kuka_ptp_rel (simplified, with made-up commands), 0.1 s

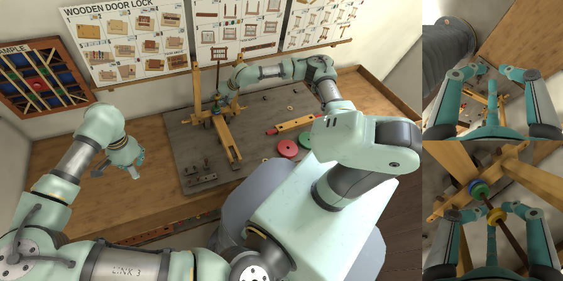R joints 85 53 -96 101 80 -70 72, 615 -298 1021, 52 4 -85, 85 6 52, 33, tips 0 -19 144, 25 12 146, -25 11 146. L joints 109 46 -97 106 142 -113 -38, 474 232 1164, 0 0 -100, 71 71 0, 27, tips 0 22 146, 19 -11 146, -19 -11 146. Torso joints 470. Base. Camera 85 274 1780, 40 -40 -83, -69 -72 2

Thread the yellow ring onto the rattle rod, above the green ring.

R: PTP_REL {A1 -1.75, A2 -0.45, A3 -0.04, A4 -1.00, A5 -1.96, A6 1.54, A7 -0.04}
R: GRIP(18.2)
L: GRIP(27.2)
